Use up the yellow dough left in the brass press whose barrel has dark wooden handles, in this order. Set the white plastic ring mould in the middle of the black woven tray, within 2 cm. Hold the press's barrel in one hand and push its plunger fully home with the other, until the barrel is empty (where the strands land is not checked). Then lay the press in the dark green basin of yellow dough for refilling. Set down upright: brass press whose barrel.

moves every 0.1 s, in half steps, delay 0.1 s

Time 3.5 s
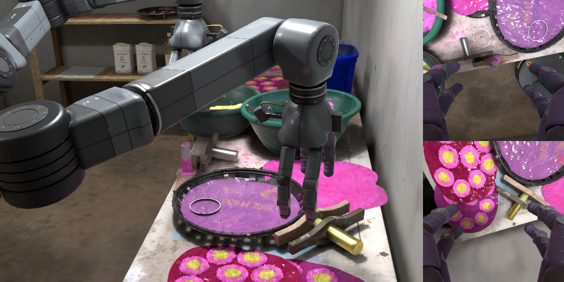C522 R540611460506599512540487591119t522429676i522568676m478568676r478433676e444562397 L486596564500600501459501409119t522571676i522433676m478433676r478567676e387547603

R511498508505510496500t500508500i500489500m500489500r500511500 L509502452498512499500t500493500i500511500m500511500r500489500e528510498
R510496507505510496500t500508500i500489500m500489500r500511500 L511502454500512500500t500492500i500511500m500511500r500489500e522472489
R513498506507512497500t500508500i500488500m500488500r500512500 L515506444500514500500t500491500i500512500m500512500r500489500e518436478
R519500508510516497500t500509500i500488500m500488500r500512500 L517510431497518500500t500491500i500512498m500512498r500488498e520418468
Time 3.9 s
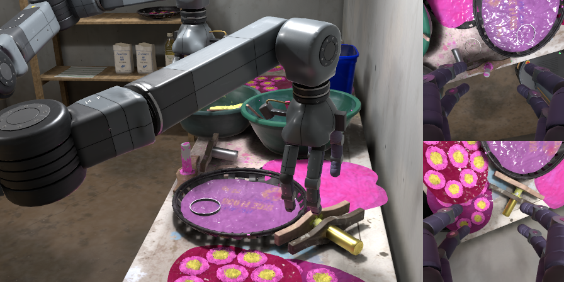C522 R542610462509599514546483587100t522437676i522556676m478556676r478444676e444562398 L488597555500600501452501413101t522564676i522444676m478444676r478556676e394548602

R520498509511516495500t500509500i500488500m500488500r500512500 L518516425498520499500t500491499i500512492m500512492r500488492e528426463
R521498512511518495500t500509500i500488500m500488500r500512500 L519534421498522499500t500491500i500512486m500512486r500488487e539450466
R524502514511522495500t500509500i500488500m500488500r500512500 L519554421498522499500t500491500i500512482m500512482r500487482
R526510516511522495500t500512500i500489500m500489500r500511500 L517574434497520498500t500488492i500511487m500511487r500489487
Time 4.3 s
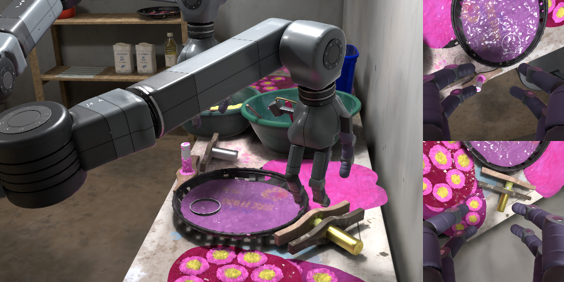C522 R548610465514597521558474577072t522449676i522540676m478540676r478460676e444563399 L492603536499600501437500422070t522551676i522462666m478462666r478538666e402532593

R522520513511522495500t500512500i500495500m500495500r500505500 L513588450497518498500t500488487i500510493m500510493r500490492
R519534511512522494500t500512500i500496500m500496500r500504500 L509596467498514499500t500488483i500510498m500510498r500491498
R516546509512520494500t500501500e502524477 L506598477498510499500t500489487r500494500
R513552506510518497500t500507498i500486496m500486496r500514496 L505596482497508498500t500491492i500505500m500505500r500495500e533516491
